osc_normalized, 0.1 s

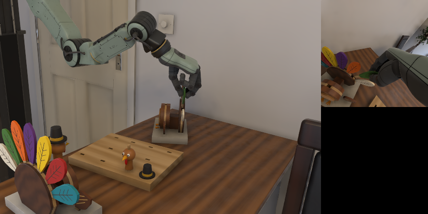R 773 -201 206, 3 24 -97, 98 18 8, 1, tips 19 44 148, 31 63 150, 8 65 150, -14 51 67. Camera 925 -1184 477, -22 92 -32, 97 24 4

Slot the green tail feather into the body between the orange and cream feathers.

[0.003, 0.003, -0.003, 0.000, 0.000, 0.000, 1.00, 0.000, 0.000, 0.000, 0.000, 0.000, 0.000, 0.000, 0.000, 0.000, 0.000, 0.000, 0.000]
